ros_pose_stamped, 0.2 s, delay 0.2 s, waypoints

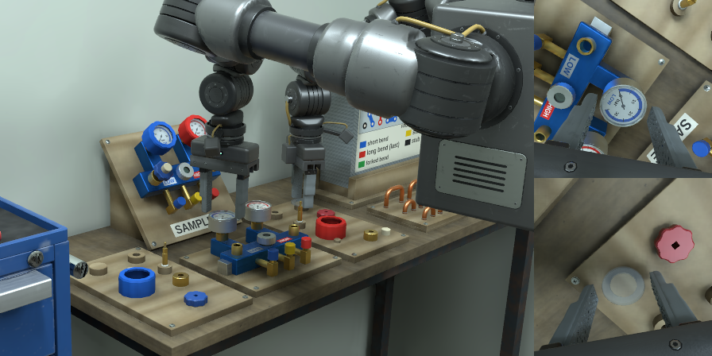R 571 -252 26, 0 0 -100, -79 61 0, 57. L 544 55 88, 0 0 -100, 99 16 0, 55. Base. Camera -340 1237 595, 53 -79 -29, -82 -57 4
right_pose: {position: {x: 0.5715, y: -0.2523, z: 0.0262}, orientation: {x: -0.443, y: 0.896, z: -0.002, w: 0.001}}
right_gripper: {position: 0.0574}
left_pose: {position: {x: 0.5442, y: 0.0545, z: 0.0877}, orientation: {x: 0.647, y: 0.762, z: -0.001, w: 0.001}}
left_gripper: {position: 0.0554}
base: {forward: 0.0000, left: 0.0000, turn_left: 0.000}

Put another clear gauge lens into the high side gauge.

right_gripper: {position: 0.0382}
left_pose: {position: {x: 0.5441, y: 0.0546, z: 0.0869}, orientation: {x: 0.647, y: 0.762, z: -0.003, w: -0.001}}
base: {forward: -0.0002, left: 0.0000, turn_left: 0.000}
